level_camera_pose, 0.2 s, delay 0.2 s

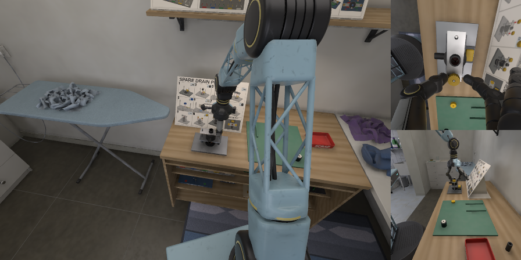R 128 707 706, 0 100 -1, 17 1 99, 34, tips 0 -30 176, 30 120 161, 0 27 178, -30 120 161. Camera 1639, 0 71 70, 100 0 0
R532677427500600499517501599034t500500500i500500500m500500500r500500500

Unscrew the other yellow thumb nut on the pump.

R534677428500600499517501598025i500504497m500501500r500504497
